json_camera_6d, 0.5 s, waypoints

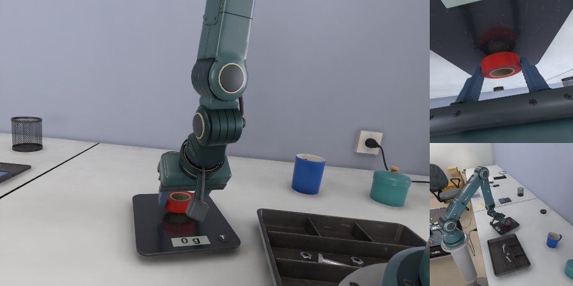R -64 105 538, -31 59 74, -93 -2 -37, 61. Camera 273, 11 -97 -21
{"arm": {"position": [-0.064, 0.105, 0.538], "rotation": [0.201, 0.804, -0.559, -0.929, -0.024, -0.368], "gripper": 0.061}}

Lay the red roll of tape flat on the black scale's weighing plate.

{"arm": {"position": [-0.065, 0.118, 0.541], "rotation": [0.201, 0.805, -0.559, -0.929, -0.024, -0.368], "gripper": 0.090}}
